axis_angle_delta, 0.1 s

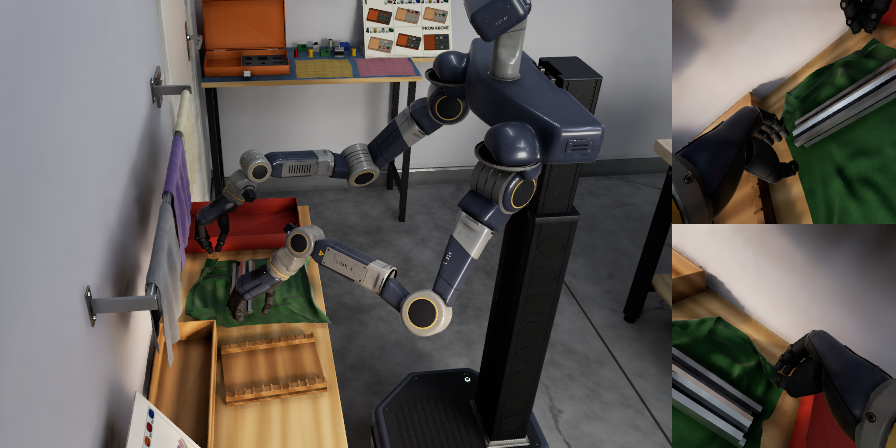R 686 -115 73, 3 16 -99, 99 11 5, 3, tips 15 38 124, 21 56 126, 4 56 125, -13 57 121, -27 59 109. L 592 99 39, 5 -4 -100, -100 1 -5, 40, tips 15 -19 125, 21 -74 126, 4 -74 126, -12 -75 122, -28 -77 109. Base. Camera 557 1322 1057, -11 -83 -54, -99 12 1

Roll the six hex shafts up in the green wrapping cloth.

right position: 0.5 0.3 -0.4; rotation: -0.01 -0.03 -1.00 6.0; gripper: 0.4; thumb: -0.1 -0.1 0.0; index: 0.0 0.1 -0.1; middle: 0.0 0.0 0.0; ring: 0.0 0.0 0.0; little: 0.0 0.0 0.0
left position: 0.7 0.2 1.3; gripper: 4.0; thumb: 0.0 0.0 0.0; index: 0.0 0.0 0.0; middle: 0.0 0.0 0.0; ring: 0.0 0.0 0.0; little: 0.0 0.0 0.0
